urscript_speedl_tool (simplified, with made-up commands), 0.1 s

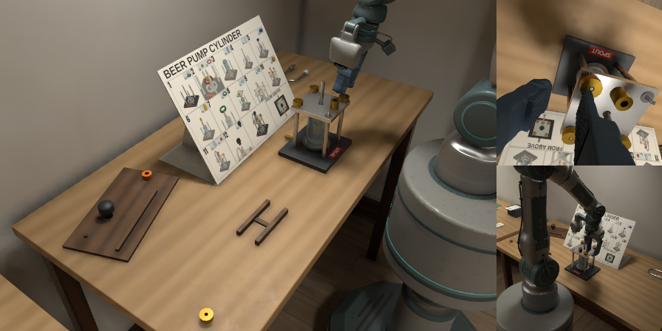R 230 522 968, -21 98 -2, -55 -13 -83, 32. Base. Camera 695, 0 62 78, 100 0 0

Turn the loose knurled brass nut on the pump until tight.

speedl(in_tool([0.027, 0.026, 0.000, 0.00, 0.00, 0.00]), a=5)
rq_move(164)
set_base([0.000, 0.000, 0.00])
